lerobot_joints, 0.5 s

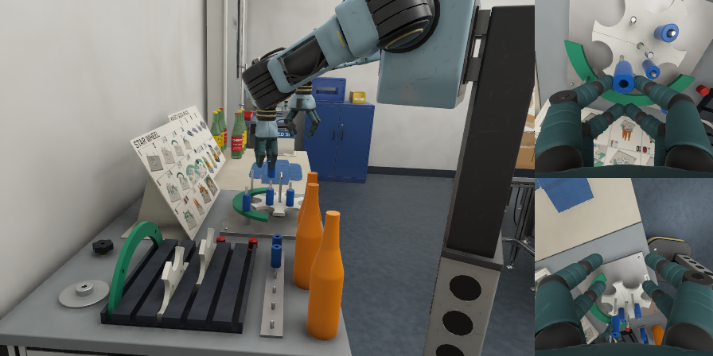R joints 88 63 -103 102 -95 78 32, 462 -309 211, -2 -3 -100, -99 -14 3, 46, tips 18 -31 131, 19 31 131, -19 31 130, -19 -31 130. L joints 62 -3 -79 63 60 -86 16, 471 -74 146, 0 -3 -100, -68 74 -2, 18, tips 18 17 131, 19 -18 131, -19 -6 128, -19 8 128. Torso joints 856. Base. Camera -78 879 426, 47 -83 -29, -86 -50 4
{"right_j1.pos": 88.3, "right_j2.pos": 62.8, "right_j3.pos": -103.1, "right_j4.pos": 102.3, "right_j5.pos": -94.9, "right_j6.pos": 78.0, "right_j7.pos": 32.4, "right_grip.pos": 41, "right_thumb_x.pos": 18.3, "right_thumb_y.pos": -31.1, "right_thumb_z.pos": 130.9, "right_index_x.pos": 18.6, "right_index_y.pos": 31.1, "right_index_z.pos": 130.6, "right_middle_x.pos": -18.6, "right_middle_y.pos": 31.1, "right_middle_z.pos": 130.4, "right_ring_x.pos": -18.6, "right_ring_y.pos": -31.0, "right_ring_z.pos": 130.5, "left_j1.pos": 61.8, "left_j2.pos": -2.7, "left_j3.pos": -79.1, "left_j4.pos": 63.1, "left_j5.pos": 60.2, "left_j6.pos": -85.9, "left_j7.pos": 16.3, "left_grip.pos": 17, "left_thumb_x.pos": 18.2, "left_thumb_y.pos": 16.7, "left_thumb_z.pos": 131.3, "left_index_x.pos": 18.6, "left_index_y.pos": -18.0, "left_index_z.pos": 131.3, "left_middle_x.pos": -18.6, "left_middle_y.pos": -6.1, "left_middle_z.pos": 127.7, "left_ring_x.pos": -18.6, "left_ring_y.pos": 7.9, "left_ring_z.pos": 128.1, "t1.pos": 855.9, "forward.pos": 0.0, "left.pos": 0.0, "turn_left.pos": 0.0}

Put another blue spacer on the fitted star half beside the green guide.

{"right_j1.pos": 88.3, "right_j2.pos": 62.8, "right_j3.pos": -103.1, "right_j4.pos": 102.3, "right_j5.pos": -94.8, "right_j6.pos": 78.0, "right_j7.pos": 32.4, "right_grip.pos": 42, "right_thumb_x.pos": 18.4, "right_thumb_y.pos": -30.9, "right_thumb_z.pos": 130.5, "right_index_x.pos": 18.6, "right_index_y.pos": 31.1, "right_index_z.pos": 130.7, "right_middle_x.pos": -18.6, "right_middle_y.pos": 30.9, "right_middle_z.pos": 130.4, "right_ring_x.pos": -18.6, "right_ring_y.pos": -31.4, "right_ring_z.pos": 130.5, "left_j1.pos": 61.6, "left_j2.pos": -4.6, "left_j3.pos": -79.4, "left_j4.pos": 60.2, "left_j5.pos": 59.7, "left_j6.pos": -84.6, "left_j7.pos": 15.2, "left_grip.pos": 4, "left_thumb_x.pos": 18.2, "left_thumb_y.pos": 13.7, "left_thumb_z.pos": 130.3, "left_index_x.pos": 18.6, "left_index_y.pos": -12.0, "left_index_z.pos": 129.3, "left_middle_x.pos": -18.6, "left_middle_y.pos": -10.8, "left_middle_z.pos": 129.8, "left_ring_x.pos": -18.6, "left_ring_y.pos": 12.5, "left_ring_z.pos": 130.1, "t1.pos": 855.9, "forward.pos": 0.0, "left.pos": 0.0, "turn_left.pos": 0.0}
